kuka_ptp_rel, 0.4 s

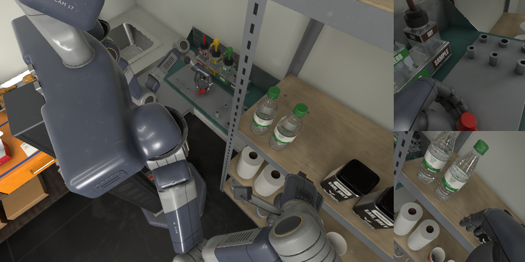R joints 106 62 -36 108 94 -115 -26, 253 -456 1225, 0 0 -100, 94 34 0, 96, tips 15 -12 123, 21 106 124, 4 106 125, -13 107 122, -28 104 102. L joints 9 16 7 88 37 -96 -31, 440 158 941, -33 -32 -89, -84 53 12, 24, tips 15 -26 124, 24 -66 126, 6 -63 125, -10 -43 56, -22 -42 51. Torso joints 715. Base. Camera 59 -432 1744, 23 43 -87, 82 -57 -7

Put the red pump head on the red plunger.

L: PTP_REL {A1 0.02, A2 0.22, A3 0.00, A4 0.36, A5 0.02, A6 -0.47, A7 0.34}
L: GRIP(39.8)
L: SET_thumb({thumb_x -0.2, thumb_y 6.0, thumb_z 0.1})
L: SET_index({index_x 0.1, index_y -8.0, index_z 0.1})
L: SET_middle({middle_x 0.0, middle_y -9.0, middle_z 0.1})
L: SET_ring({ring_x 0.2, ring_y 1.3, ring_z 4.1})
L: SET_little({little_x -0.7, little_y 0.1, little_z 2.5})
